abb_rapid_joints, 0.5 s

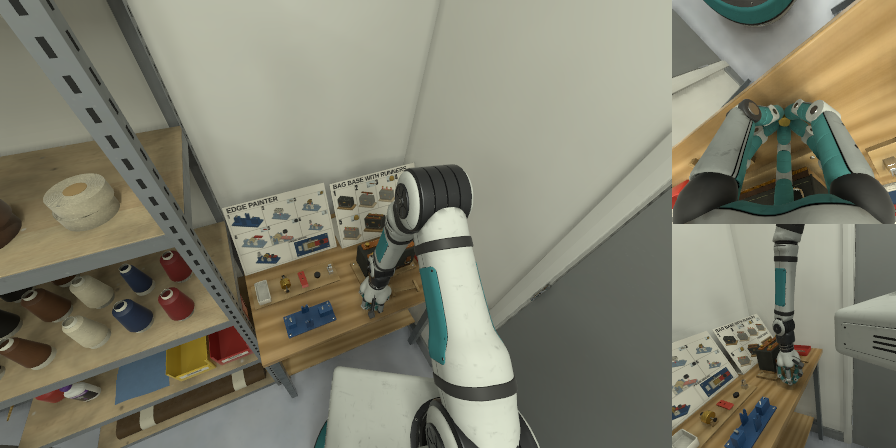R joints -15 52 115 1 12 -14, 475 113 22, 0 0 -100, 88 47 0, 14, tips 0 -14 146, 14 -5 146, 9 12 146, -9 12 146, -14 -4 146. Torso joints 829. Base. Camera 22 197 953, 66 8 -75, 12 -99 0
MoveAbsJ [-15.0,52.3,115.4,0.9,12.1,-14.2], vmax, fine, tool0;
g_MoveTo 13.7;
Set_thumb [0.0,-14.3,145.8];
Set_index [14.2,-4.8,145.9];
Set_middle [8.8,12.5,146.0];
Set_ring [-8.8,12.1,145.8];
Set_little [-13.5,-4.4,146.1];
Set_torso [828.6];
Set_base [0.0,0.0,0.0];

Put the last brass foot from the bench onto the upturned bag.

MoveAbsJ [-15.0,37.8,121.5,0.5,20.4,-14.1], vmax, fine, tool0;
g_MoveTo 0.0;
Set_thumb [0.0,-10.4,143.9];
Set_index [7.8,-2.6,142.6];
Set_middle [5.3,7.2,142.9];
Set_ring [-5.6,7.5,142.6];
Set_little [-6.9,-1.9,142.5];
